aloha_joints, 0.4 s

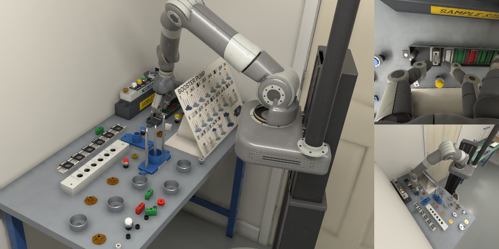R joints 11 56 -37 100 44 40 19, 517 -382 920, 9 -11 -99, -32 -94 8, 20, tips 0 -23 176, 30 122 160, 0 21 178, -30 122 159. Torso joints 893. Base. Camera 139 1292 1903, 13 -84 -53, -98 -19 6
[0.190, 0.976, -0.650, 1.742, 0.771, 0.696, 0.340, 0.13, 0.000, -0.023, 0.176, 0.030, 0.122, 0.160, 0.000, 0.021, 0.178, -0.030, 0.122, 0.159, 0.893, 0.000, 0.000, 0.000]

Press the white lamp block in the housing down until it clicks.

[0.172, 1.006, -0.681, 1.694, 0.708, 0.765, 0.381, 0.07, 0.000, -0.019, 0.176, 0.030, 0.124, 0.157, 0.000, 0.016, 0.178, -0.030, 0.124, 0.157, 0.893, 0.000, 0.000, 0.000]
